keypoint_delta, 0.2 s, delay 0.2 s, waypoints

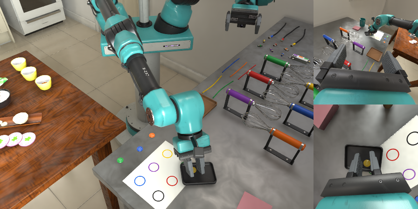R 108 648 416, 16 85 -50, -96 0 -29, 22. L 310 434 878, -26 18 -95, -96 2 27, 94. Camera 1476, 0 68 73, 100 0 0

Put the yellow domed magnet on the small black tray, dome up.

R500478502505501503493500499
